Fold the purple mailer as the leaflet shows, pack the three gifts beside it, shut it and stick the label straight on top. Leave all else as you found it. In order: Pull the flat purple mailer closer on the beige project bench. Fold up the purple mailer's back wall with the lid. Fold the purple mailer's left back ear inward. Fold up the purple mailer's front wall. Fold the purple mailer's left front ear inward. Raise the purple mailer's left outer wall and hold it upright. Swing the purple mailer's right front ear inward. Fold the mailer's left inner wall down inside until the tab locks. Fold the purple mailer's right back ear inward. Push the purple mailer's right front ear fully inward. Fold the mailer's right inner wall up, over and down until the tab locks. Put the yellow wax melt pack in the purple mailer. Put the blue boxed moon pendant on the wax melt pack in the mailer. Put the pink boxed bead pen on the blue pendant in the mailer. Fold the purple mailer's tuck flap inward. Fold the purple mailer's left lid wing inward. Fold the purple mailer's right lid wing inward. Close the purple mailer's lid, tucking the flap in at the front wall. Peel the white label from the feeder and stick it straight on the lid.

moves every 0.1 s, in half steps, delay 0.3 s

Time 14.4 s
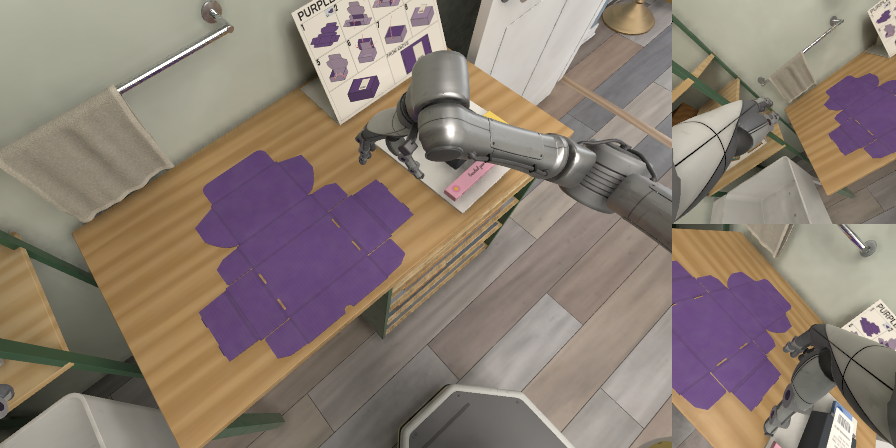C563 R508657358516598487423521560104t509490633i525612635m506613635r489613631e596645336 L415593242500600500561500420039t530395601i529345605m505334610r481344605e425594149

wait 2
Rt502511503i501508497m500503500r500501500
Rt507543505i502522489m500518497r499509498
Rt513579494i503534478m499534490r497524490
Rt518593473i503532475m498543480r495529485
Rt515571466i502522481m498528483r494530480
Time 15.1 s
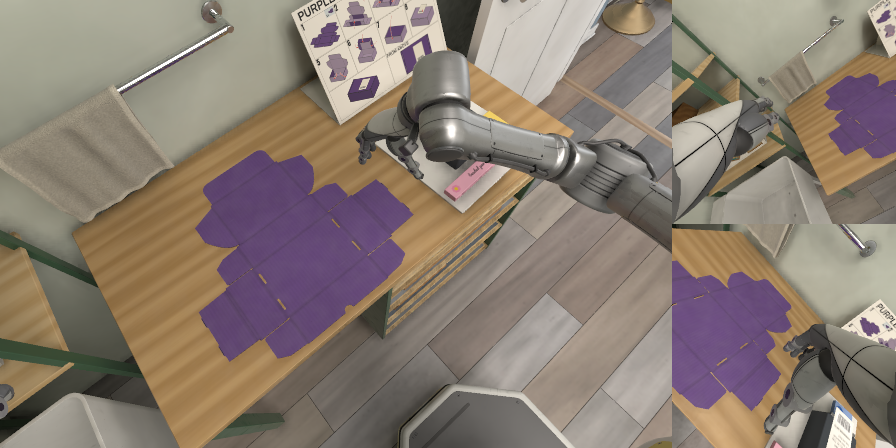C563 R508657358516598487423521560100t511504637i526621631m507619635r488616631e596645336 L415594242500600500561500420039t530395601i529345605m505334610r481344605e425594149

Ri501510490m499512490
Ri500504495m500508492r497510490
Rt502507493i500503496m500506494r499504495
R503504500t501504496 L504504501
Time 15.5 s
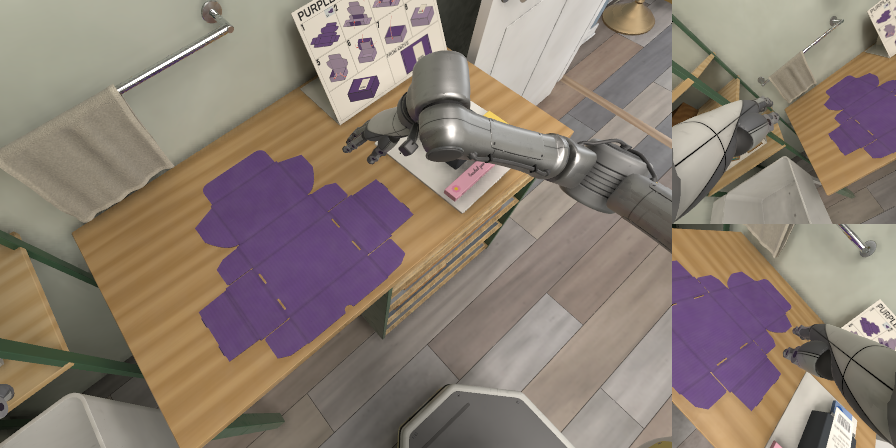C563 R508657358516598487423521560041t529598608i529652608m505659616r482652610e596645336 L415594242500600500561500420039t530395601i529345605m505334610r481344605e425594149

R504532498 L505532515499502499500
R504566498 L507564531497506497500
R501584499 L508582539496506499500
R501586499 L506586541496506499500
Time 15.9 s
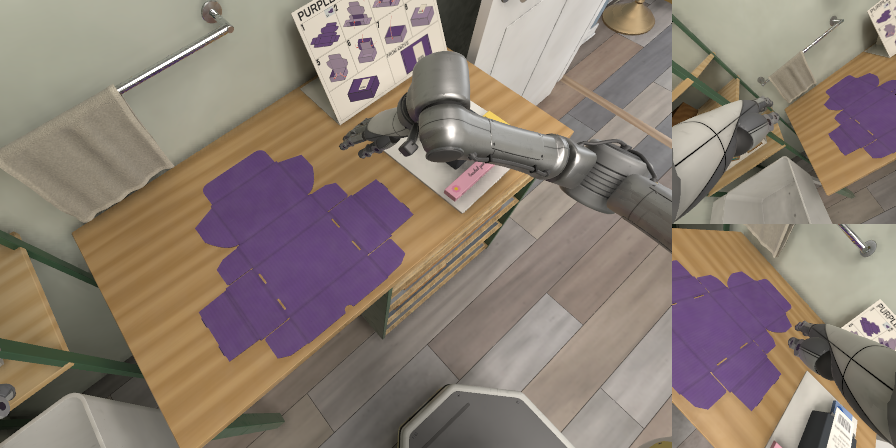C563 R508660358516598487423521560039t530604602i529655605m505665610r481656606e596646335 L415596243501600500560499420039t530395601i529345605m505334610r481344605e425596150

R503586497 L508584539496506499500
R504584496 L509584538497506497500
R504584496 L510582539497506497500
R503584497 L508584539496506499500
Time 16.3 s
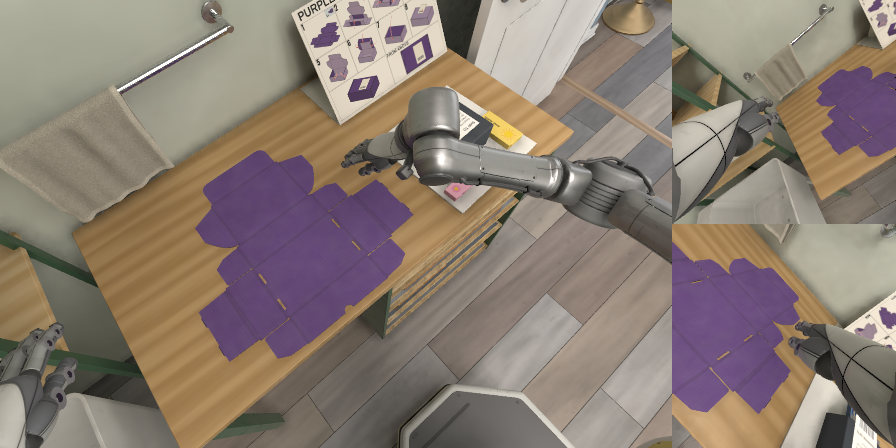C563 R508677358517598486423521560039t530604601i529655604m505665610r481656606e600654331 L415614252502600496557495418039t530395601i529345605m505334610r481344605e424605155

R503580497 L508582539496506499500
R504572498 L508584539497506497500
R504554498 L508582539499506499500
R501538499 L508584539497506500500
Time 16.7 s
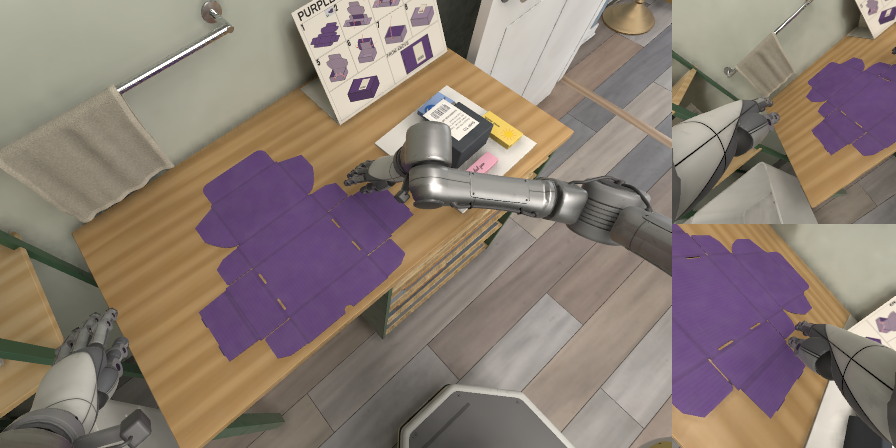C563 R508695357517598486423521560039t530604601i529655604m505665610r481656606e602661326 L417632260504600493553492415039t530395601i529345605m505334610r481344605e423615160

R501530499 L508582539496506499500
R503528500 L508582539497506497500
R503516500 L508582539499506499500
L508584539497506500500
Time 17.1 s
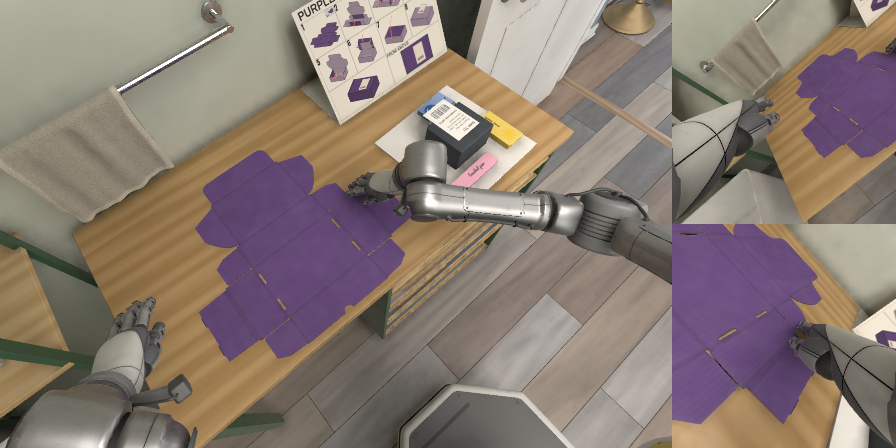C563 R508705357516598487423521560040t530604601i529655604m505666610r481656606e603665323 L418649268505599490549488414039t530395601i529345605m505334610r481344605e424626167

Rm500498503 L506584541496506499500
R503506500 L506584541496506499500
Rm500497505 L506582541497506497500
Rm500495506 L508582539499506499500
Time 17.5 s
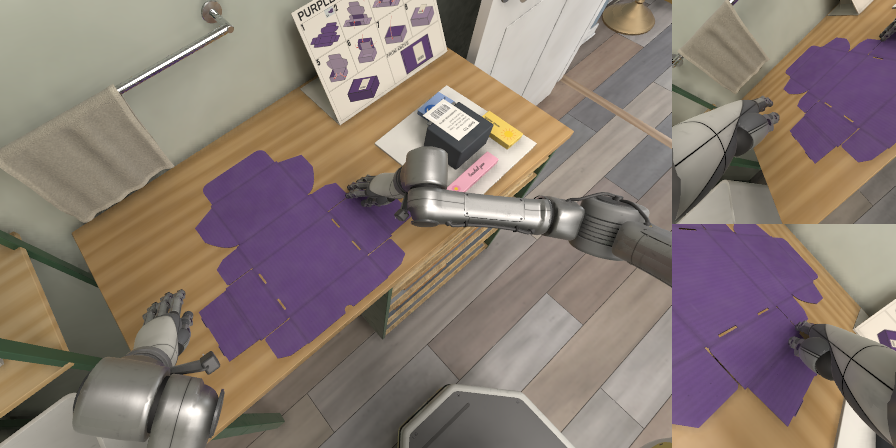C563 R508706357515598488423519560041t530604601i529655604m505668606r481656606e604666322 L419667276506599486545485412039t530395601i529345605m505334610r481344605e427635174

Rm500496505 L506582541499506499500
Ri500499500m500496505 L508584539497506500500
Rm500495506 L506582538497506500500
Rm500494507 L506576532497506500500
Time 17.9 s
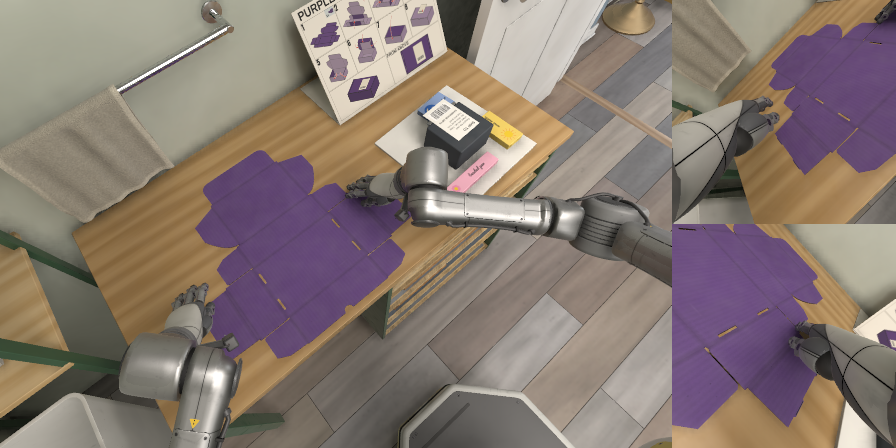C563 R508706357514598489423518561041t530605601i529655604m505669606r481656606e604666322 L420685284508598483541482410039t530395601i529345605m505334610r481344605e430644182

L502560521499504499500
R504504498497500494500m500493508 L500544508
Rm500492508 L501534501
Rm500492509 L501528499
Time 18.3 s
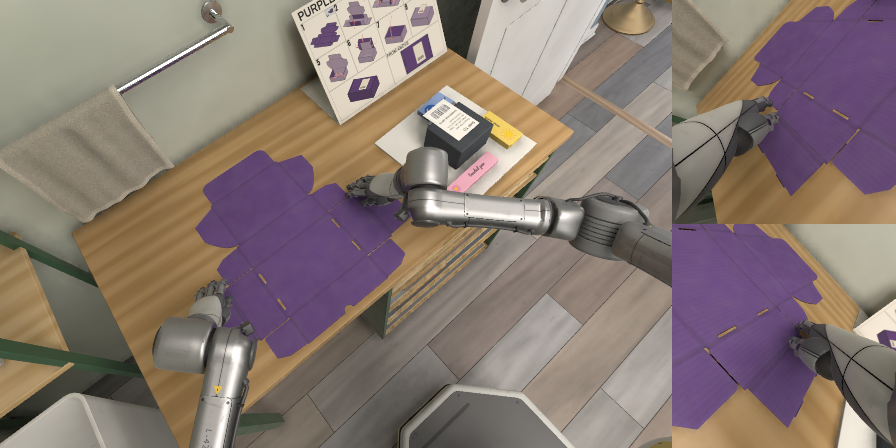C563 R507706357514598489422518560040t530605601i529654604m505668607r481656606e604666322 L421701291508598480537479409039t530395601i529345605m505334610r481344605e434650190

Rm500491509 L501518499
Rm500491510
Lm500503504
Rm500491510 Lm500504504
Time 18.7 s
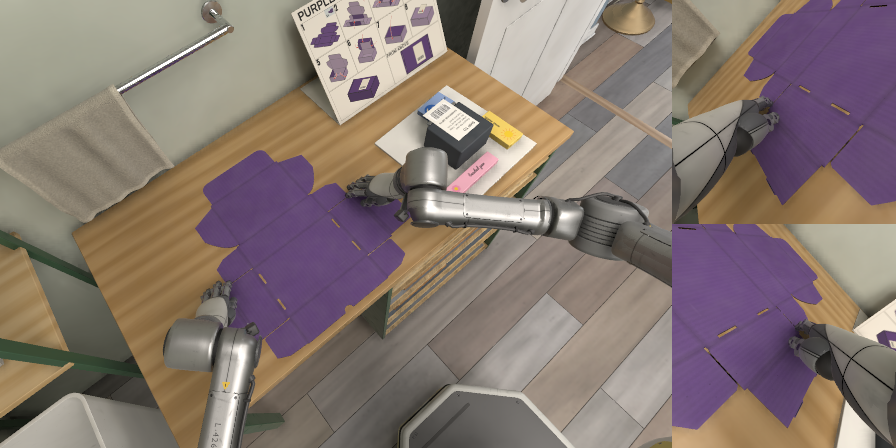C563 R508706357515598489423518560040t530605601i529654604m505668607r481656606e603666322 L421706291507598482537480409041t530395601i529345605m505332607r481344605e436653189

R506506497 L504502498m499504505
R509502490m501490510 L512498492m499505505
R515496481m501490511 L522494485m500505506
R530496476496498496500 L536492478496496499500m501506507
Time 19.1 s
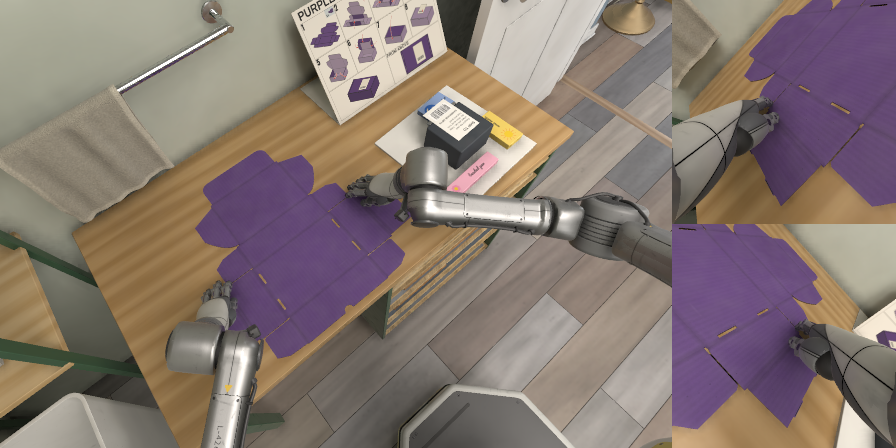C563 R508706357515598489422518560040t530605601i529654604m504667608r481656606e604666322 L421706291507598483537482409040t531395601i529345604m505332607r481344605e436653189

R544498475496494496500 L550494475
R553500475 L555496472497496497500
R554502473 L557498470m501504504
R555502472 L555500469m502503503
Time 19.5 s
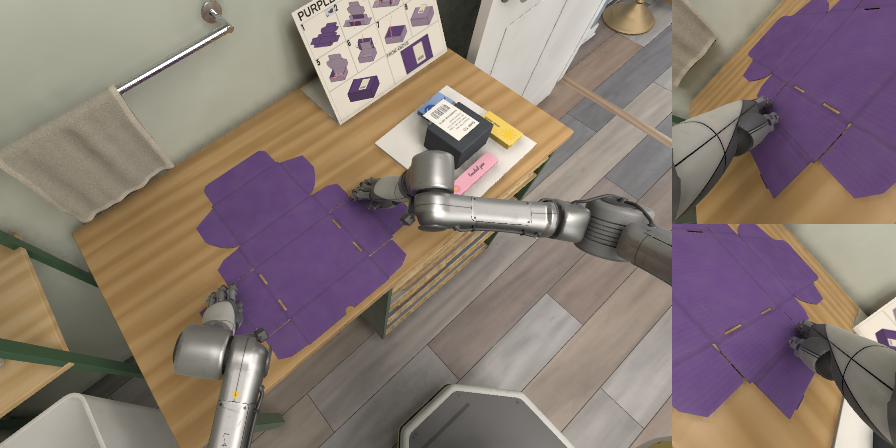C563 R512705353515598489421518559038t530605601i529654604m505664613r481656606e609667321 L427705288507598482538481410039t531395601i529345604m504335610r481344605e437655185

R555502472e545502495 L554500468
R554504471e545500495 L555502466
R554504471m499494505 L555500466
R554504471m499495505 L555500466
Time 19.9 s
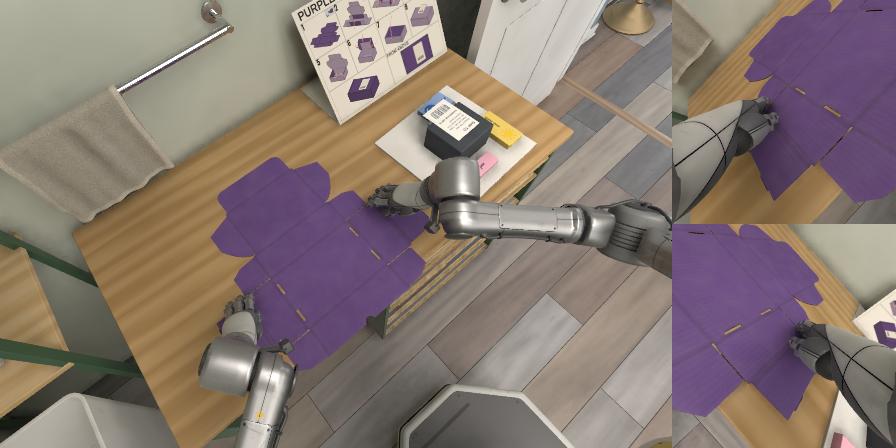C563 R522705348515598489421518558038t530605601i529654604m505663614r481656606e619669319 L438705282508598482539481410038t531395601i529345604m504336611r481344605e439658180

R554502471m499496504 L554500468m501502503
R552502469m499497502 L554500468m501502502
R550502472m500497502 L552500469m501501502
R533502481m500498502 L534500480
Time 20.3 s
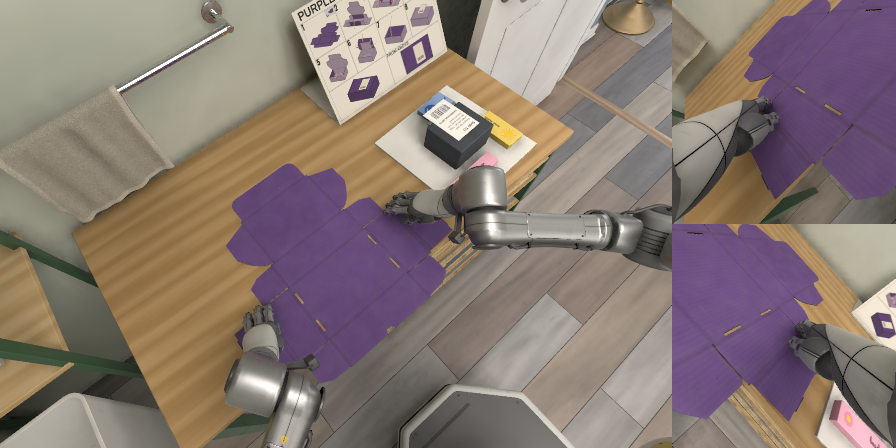C563 R533705342515598489421518558038t530605601i529654604m505663613r481656606e630670316 L448705276508598482539481410039t531395601i529345605m505335611r481344605e441661174

hold
Lm501502502
Lm501501501
R501498499m500498503 L500498497
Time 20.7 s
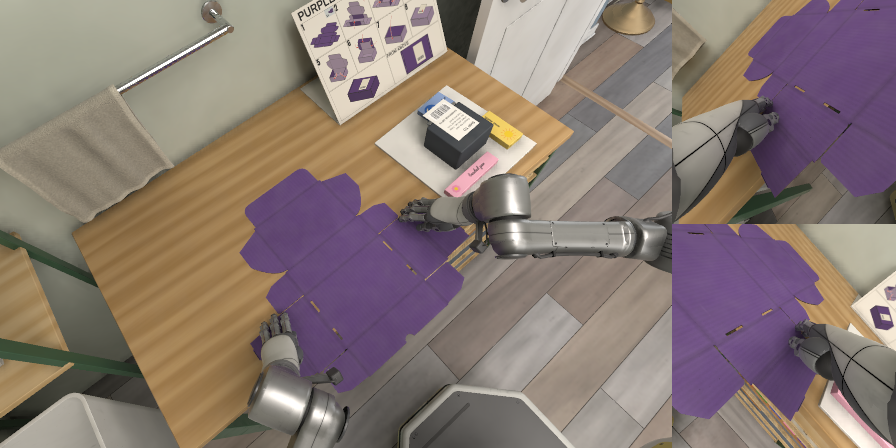C563 R539705338515598488421519558038t530605601i529654604m505664611r481656606e636670313 L455705271508598482539480410039t531395601i529345605m505334610r481344605e443663172

R500478500m500498502 L494480503500502500500
R496458496499496499500m500498502 L484464512503508500500m501501500
R495460458500484500500m500501499 L456472522508524500500m500501500
R500478414502470504500m500503497 L430492526517538499500m499499499
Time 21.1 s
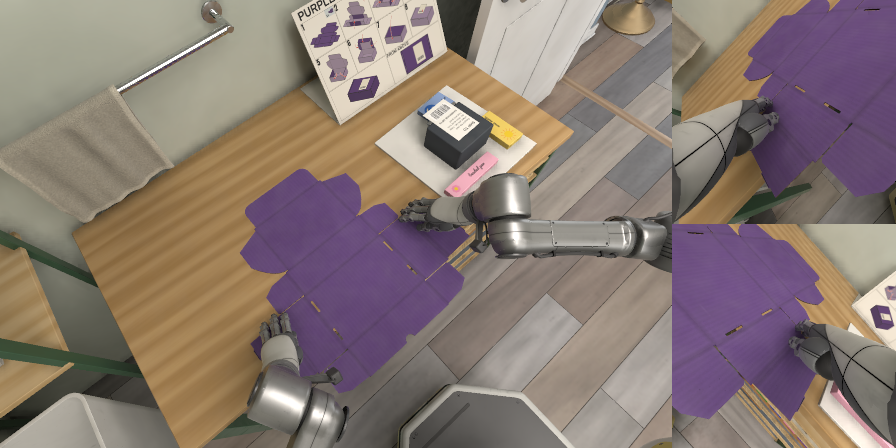C563 R539704338516598488421520558038t530605601i529654604m505663613r481656606e636670314 L455704272508598482539480410039t531395601i529345605m505335611r481344605e442662172

R504492385502464504500m500503497 L418508528523546499500
R505498378500462506500 L415514528525550499500
R505502378500462506500 L411516530525550499500
R506504381500462506500 L409516531525550499500
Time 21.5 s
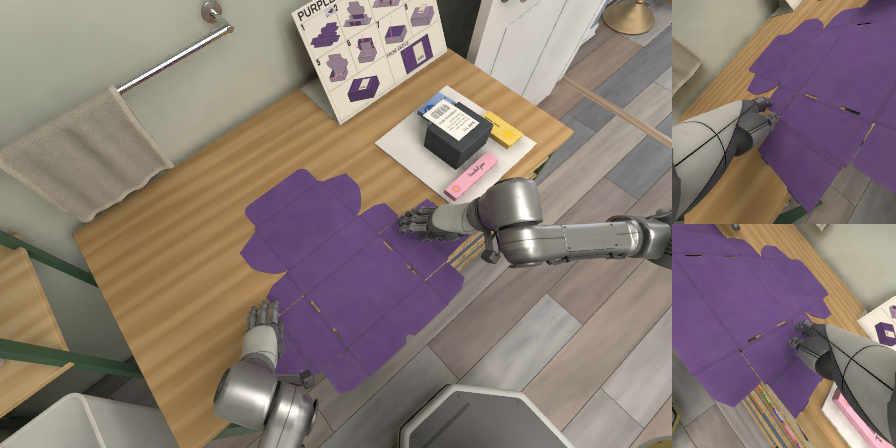C563 R538698324516598492412517544039t530605601i529654604m505665611r481656606e637670313 L443701278505599490516489402039t531395601i529345604m505334610r481344605e437655170

R506502381502462507500 L411516530525548499500
R506506384500462506500 L411514530525546499500
R502520402499470504500 L414516532525544499500
R498534428499482504500 L423518538523542499500
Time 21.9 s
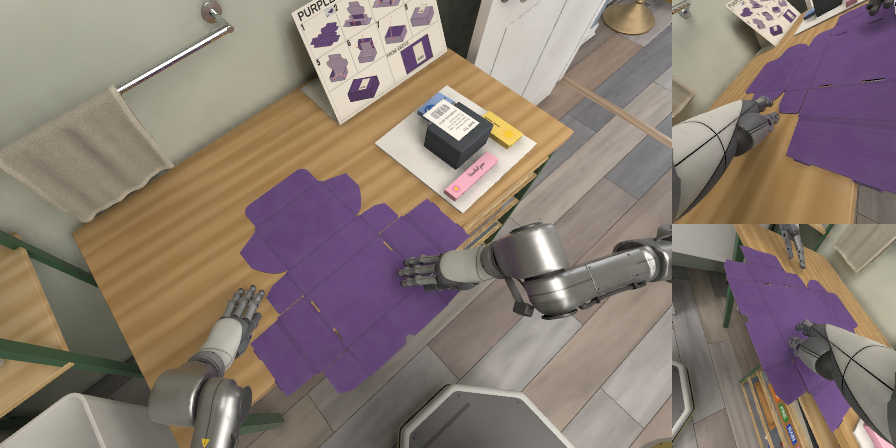C563 R539699300513599498403513519039t530605601i529654604m505666610r481656606e640674308 L425705285506600504480505402039t531395601i529345605m505334610r481344605e431646173

R495542461499492501500 L450522543516528501500
R498538485 L474524547507514501500
R500532497 L489526544
R503530500m500500499 L495522541500500503500
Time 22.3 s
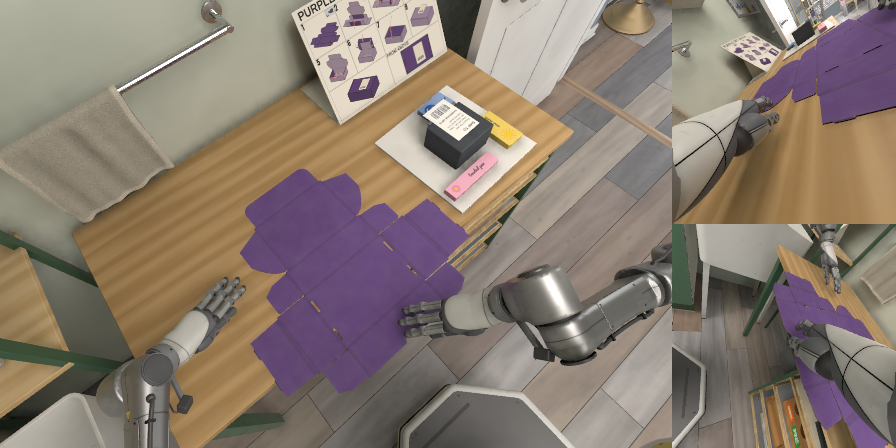C563 R538705285511599500401511504039t530605601i529654604m505666610r481656606e640679301 L409709293511598518454521414039t531395601i529345605m505334610r481344605e432646190

R501528501 L500514524
R501526501m500499500
R500516500m500499502 L501498499
hold
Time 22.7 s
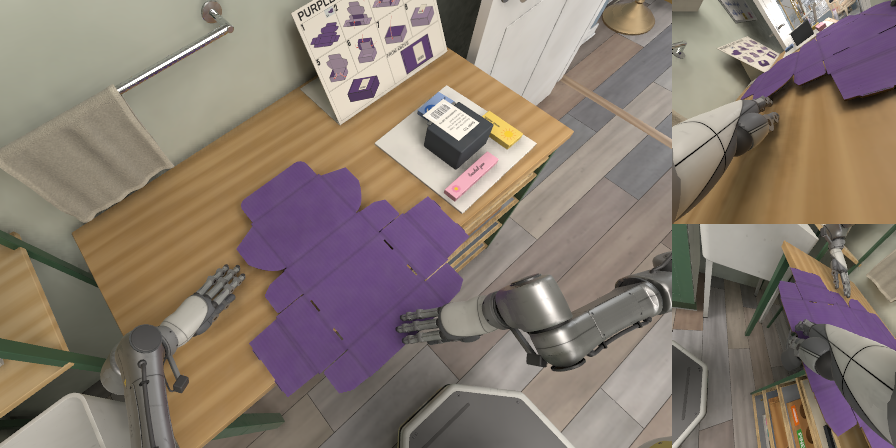C563 R538711285511599500401511504040t530605601i529654604m505667608r481656606e641680299 L408714301511598518453521415039t531395601i529345605m505334610r481344605e435647203

R501500499m500498502 L501498499
hold
hold
Rm500498503
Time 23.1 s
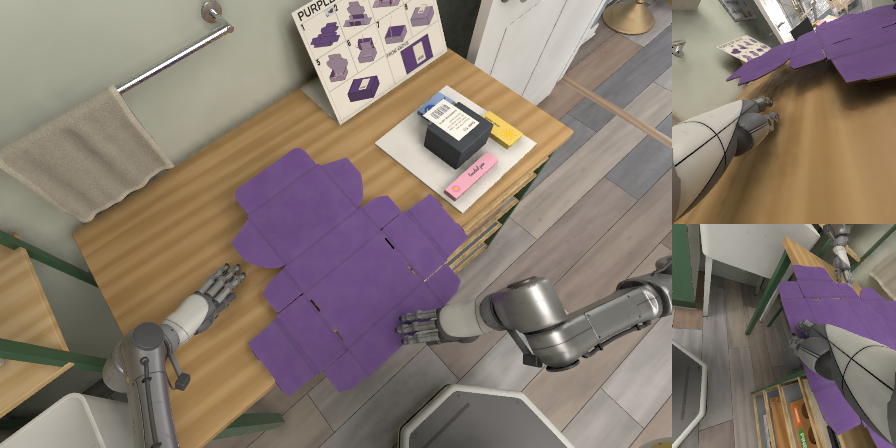C563 R538714285510599500401510504039t530605601i529654604m505666609r481656605e642680298 L407715301510598518453521414039t531395601i529345605m505334610r481344605e435647203

Rm500499502 L503496497
R500500500m500498503 L503494497
Rm500499502
hold
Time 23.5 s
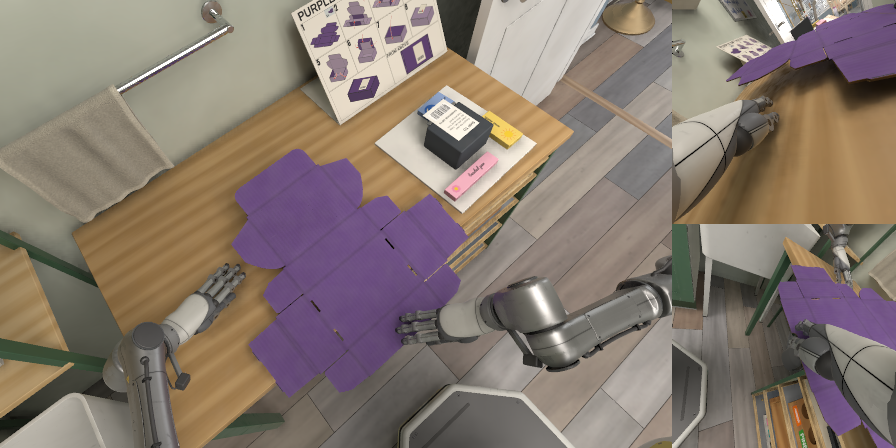C563 R538713285510599500401510504039t530605601i529654604m505666610r481656605e642680298 L407715301510598518453521414039t531395601i529345605m505334610r481344605e435647203

Rm501500500 L504498498
Rm500496504
Rm500500499 L513498509
L530498527500502500500
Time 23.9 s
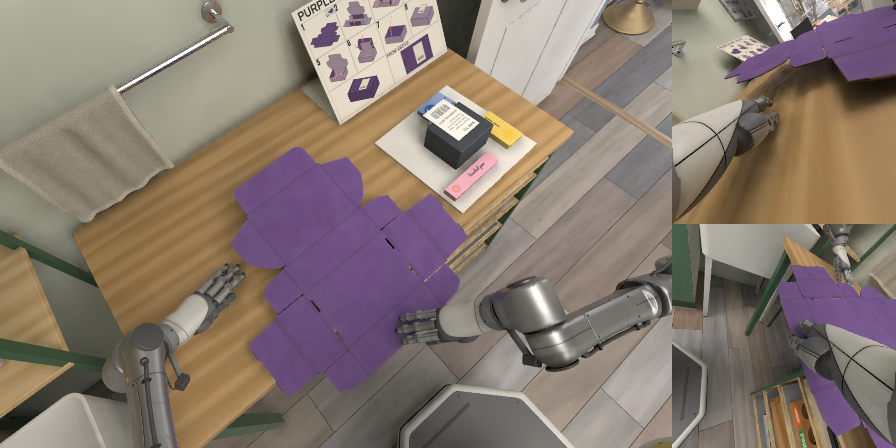C563 R538714285510599500401510504039t530605601i529654604m505665612r481656605e642680298 L408714301510598518453521414039t531395601i529345605m505334610r481344605e435647203

Rm500505494 L546496542500504500500
Rm500505493 L550496546500504500500
Rm500504493 L550498543501504501500
Rm499504493 L549498542503504500500
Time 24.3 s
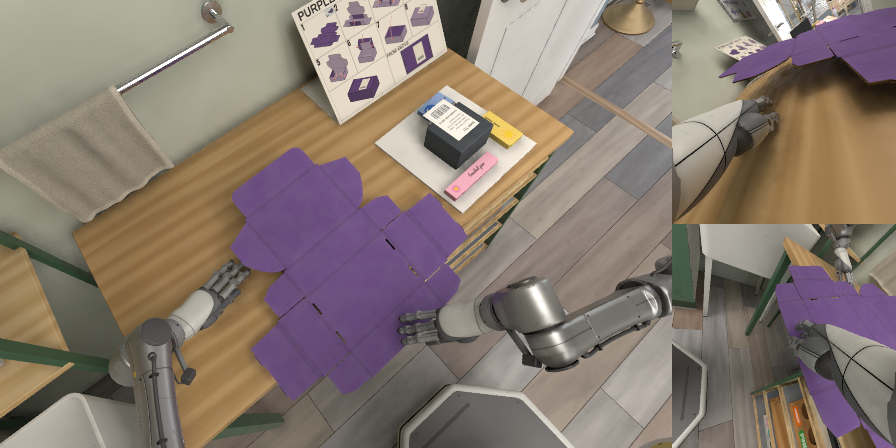C563 R538714285510599500401510504037t530605601i529654604m505662615r481656605e642680298 L413714306510598518452521415039t531395601i529345605m505334610r481344605e436648205

R501492499m499502495 L539496541511508494500
R503480497m499500498 L523492537526516483500
R501466499m500499501 L511492526529516480500
R500454506m500498504 L508494512518508489500
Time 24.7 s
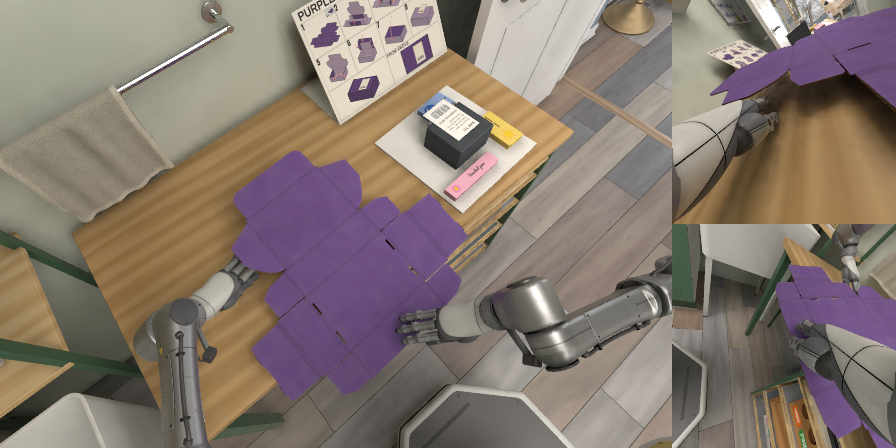C563 R538713285510599500401510504039t530605601i529654604m505666608r481656605e642680298 L422714315512597520449524418039t531395601i529345605m505334610r481344605e439649211

R492444517500502500500 L504496501506502497500
R480436534501508501500m500499502
R464450537503522506500m500501499
R448476528505538513500
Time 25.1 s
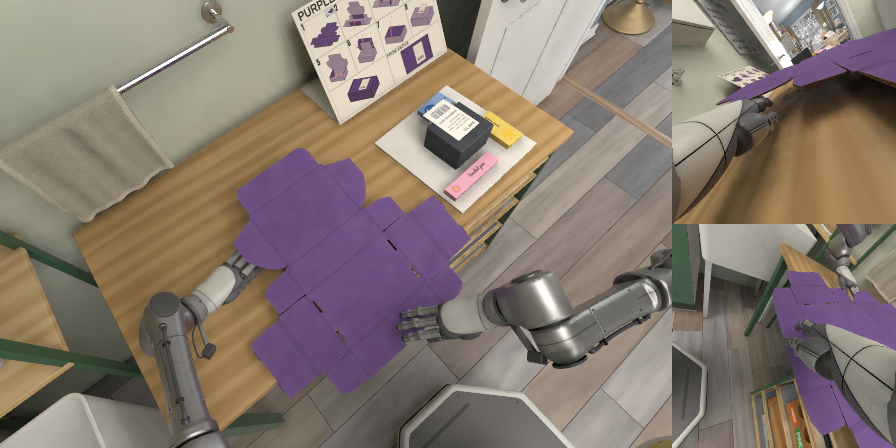C563 R537705286510599500401510504038t530605601i529654604m505664611r481656605e639678302 L424713319523592532446539426039t531395601i529345605m505334610r481344605e443650219

R440498516509552517500
R438508506511556518500
R438512503511558518500
R438514503509558517500 L503496497
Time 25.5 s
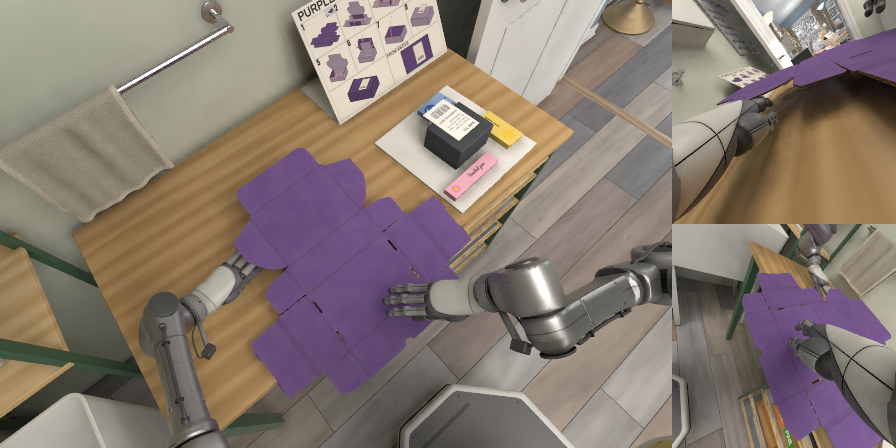C563 R527698293503600501404503529039t530605601i529654604m505665610r481656605e629683299 L424713319523592532446539426039t531395601i529345605m505334610r481344605e443650219

R438514503511556518500
R438512503511556518500e426526433
R450510501509544514500
R474504498506524508500
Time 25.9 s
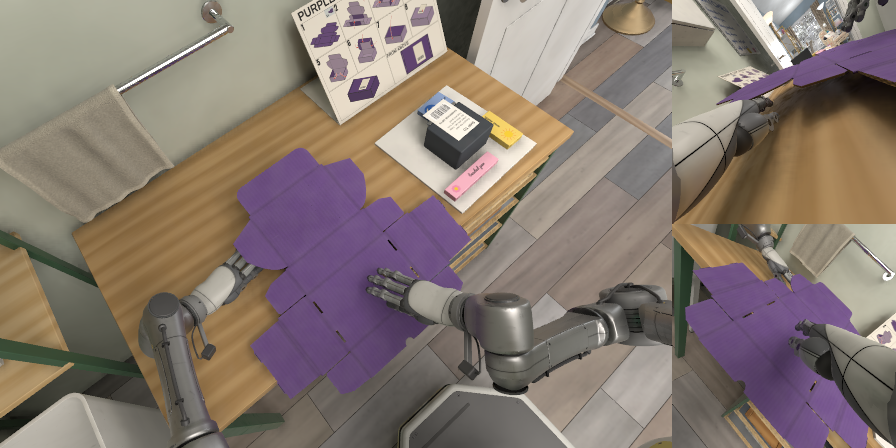C563 R513701294493599508424490564039t530605601i529654604m505665610r481656605e615692283 L424713319523592532446539426039t531395601i529345605m505334610r481344605e443650218

R496502499
hold
hold
hold
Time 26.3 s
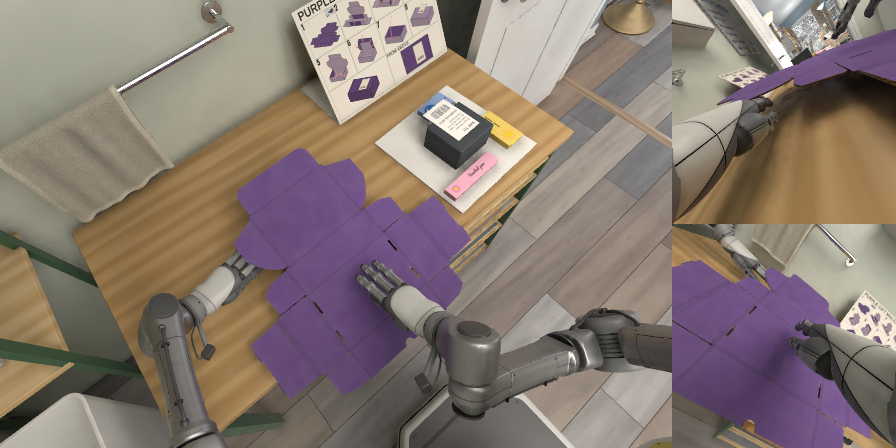C563 R506702295489598514440483578039t530605601i529654604m505665610r481656605e607694276 L424713319523592532446539426039t531395601i529345605m505334610r481344605e443650218

hold
Rt497488512i500499502m500499501
Rt489449532i498495504m501497501r501498501
Rt482406532i497491506m501486504r504494502
Rt480378505i497493504m502482502r506493501
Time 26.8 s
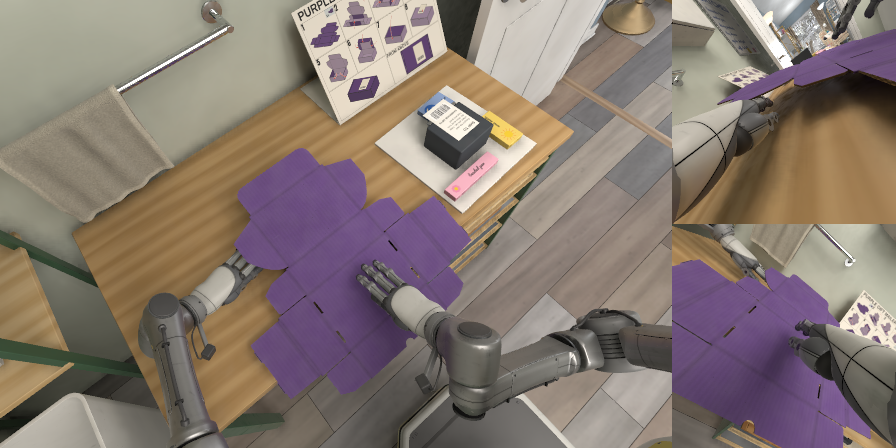C563 R507702295489598514440482578039t530604601i529654604m505665610r481656605e607694276 L424713319523592532446539426039t531395601i529345605m505334610r481344605e443650218

Rt486404484i498494503m501484499r506490501
Rt493446479
Rt498479487m500497499 Li501499500
Ri500499500
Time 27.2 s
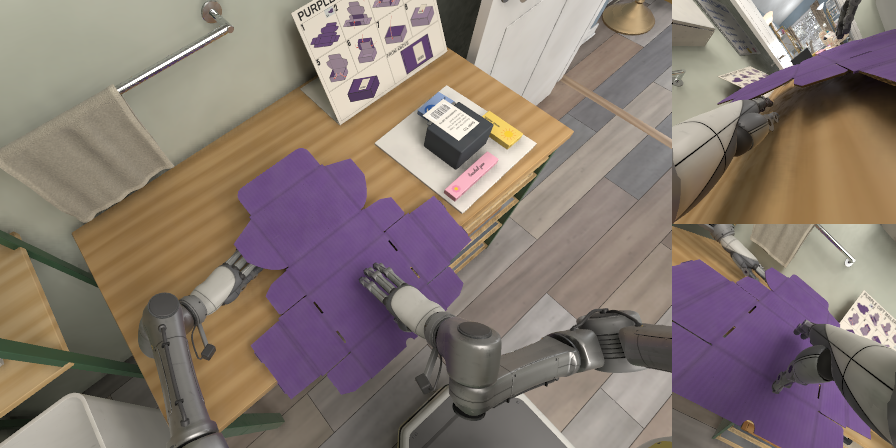C563 R507702295489598514440482578104t510496633i526646611m506648614r486649608e607694276 L424713319523592532446539426039t531395601i529345605m505334610r481344605e443650218

R503500500t500502501i500497503m500497502r500498502
R503510500t500503501i500494505m500494505r500495505 Li500502502
R503522500t500503502i500494505 Li499503503
R503528500t500503502i500495505m500495505r500495505 Li499502502
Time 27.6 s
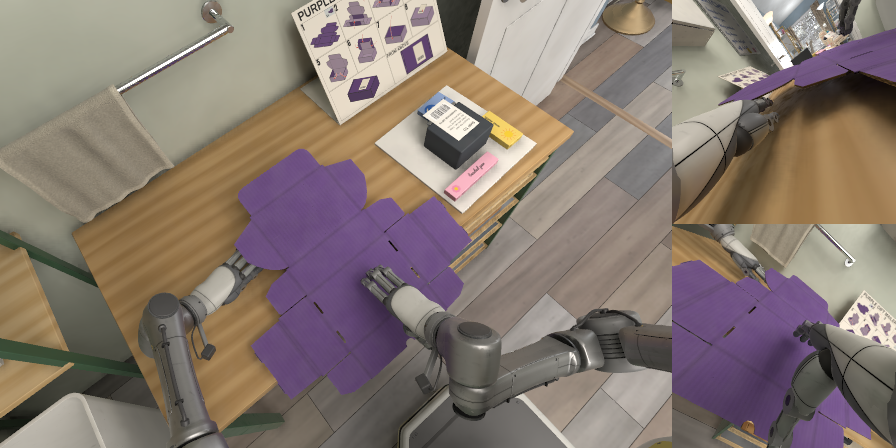C563 R507702295489598514440482578104t506461615i525642612m506643613r489643608e607694276 L424713319523592532446539426040t531395601i530344604m505334610r481344605e443650218

R503528500500500500500t500503503i500499501m500500499 Li500498498
R501526499t499509506i500496502m500498500
R501524499t500501500i500499501m500499500
R503522500m500499503 Li500498498
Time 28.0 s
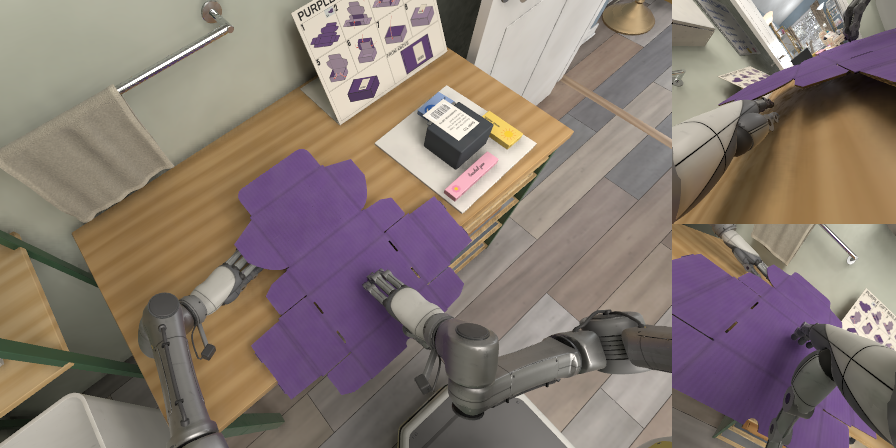C563 R507707295489598514440482578104t506465618i525636618m506636618r489637614e609695275 L424713319523592532446539426038t531395601i529347607m505334610r481344605e443650218

R503526500m500498503
R503530500m500496504e506498505
R503534500 Li500499499
R501530501i500497502m501493506 Li500498498
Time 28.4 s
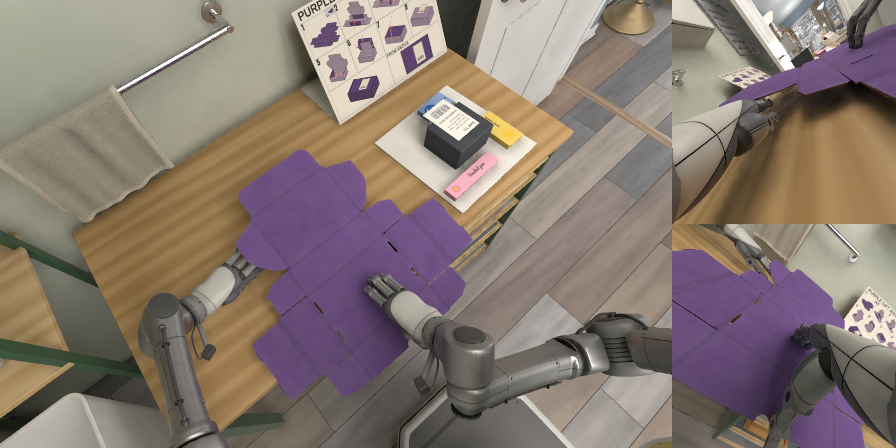C563 R507711295488598515440481578104t506468619i525636618m506639617r489636615e611695274 L424713319523592532446539426040t531395601i529345605m505334610r481344605e443650219

Rt500499499i501495503m501491507 Li500499498
R502524504m501489508 Li500498497
Ri501494504m502488508 Li500499498
Ri501493504m502488508 Li500497495
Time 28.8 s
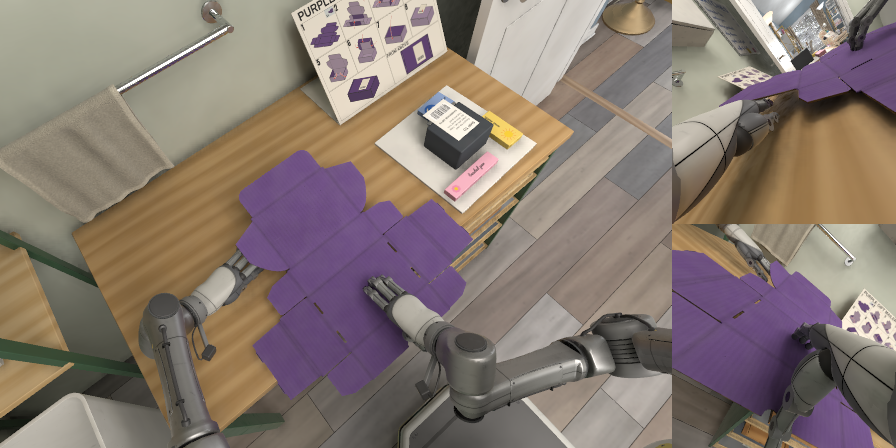C563 R507713295486597518441477577104t506467619i524639617m506641615r489637615e613695274 L424713319523592532446539426040t531395601i529345605m505334610r481344605e443649219

Rm502487509 L504488493499506501500
Ri500493504m502486509 L512466478497516503500
Ri500493504m501485509 L520448466494524503500i501496494e473480467
Ri500493504m501484509 L525440463494526503500i502496493e471476466
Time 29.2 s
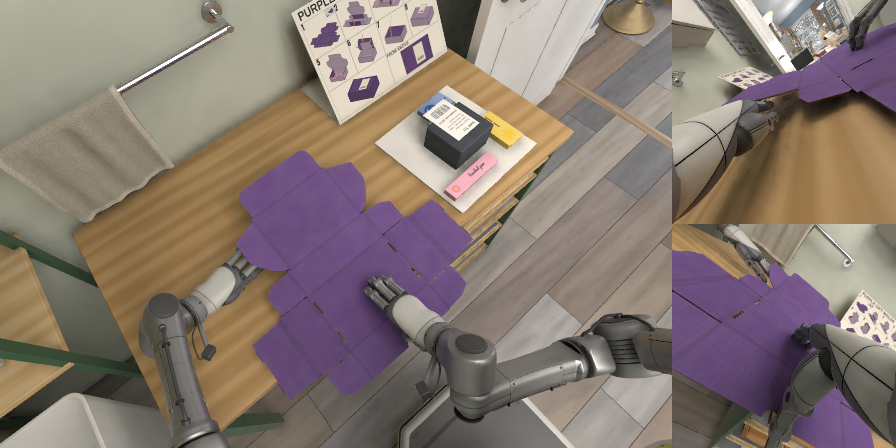C563 R506713295485597519441476577104t506467618i525637617m506640616r489636615e613695274 L424713319523592532445539426038t531395601i528347607m505334610r481344605e443649219

Ri500493504m502483509 L532440467494526503500i503495492e474478469
Rm502483509 L541446464493524505500i504495491e474482469
Ri500493504m502482509 L546456461487522505500i505494490
Rm502481509 L550466459483520506500i505494489
